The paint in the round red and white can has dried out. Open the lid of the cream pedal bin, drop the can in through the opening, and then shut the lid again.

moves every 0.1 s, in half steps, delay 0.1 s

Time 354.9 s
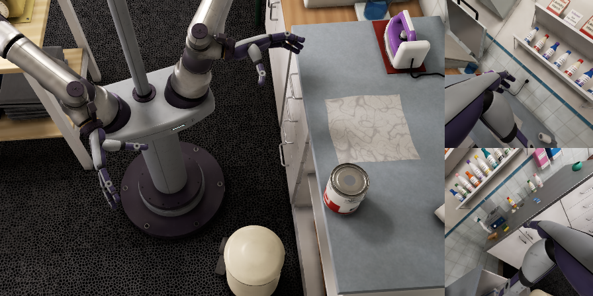C560 R432781392591535478470521407106t517488636i532650615m506668614r478660606 L535758460573521435433507426106t517539618i532357616m505360620r480360617

Ri501507493 Lt499502498m500495495r499495494
Ri501506493 Lt500500499m500498499r500498498
R503508500500498503500 L504502493501500501500t501496503i499506506m500508507r501507507
R508522500499496507500i500503496 L509506484507500504500t500492508i499512511m500512511r501512511
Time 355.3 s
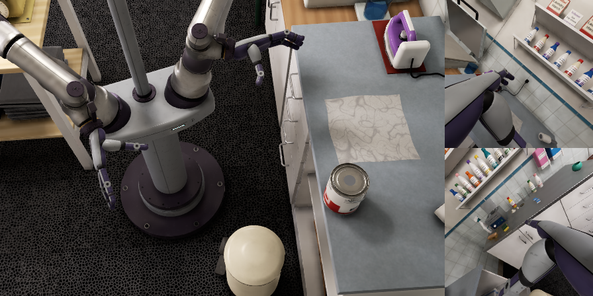C560 R433781392591535479470521407106t517488636i533658606m505670611r478660606 L535758460573522436433507426106t517540616i532357616m506358618r480358614

R515546498499490513500 L521512468513502509500t500489510i499512511m500511510r501511510
R523568499499484521500i500501498 L534518452520504513500t500491507i499505504m500505504r501506504
R525584499500480527500 L540524439523506516500t500497502i499504503m500503502r500503502
R527590500500476527500 L545528430526510519500t500498501i500503502
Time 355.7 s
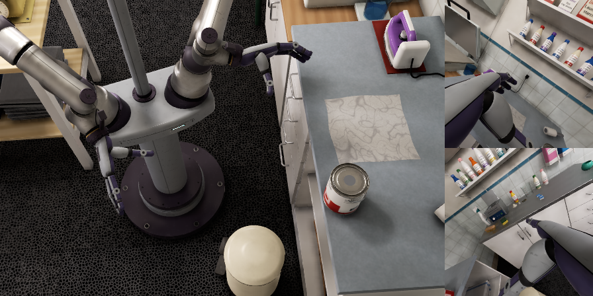C560 R437795392587548488478516404106t517488636i534660604m505670611r478660606 L541762450569537438430510429106t517530626i530368625m506368627r481369624

R525594499501474525500 L548530427526512519500
R524594500501476525500 L550532426525514517500i500499499
R523594502502476524500 L550534426525518517500t500498501i500502501m500502501
R521594503504474523500 L552536426525520515500t500500499i500500501m500500501
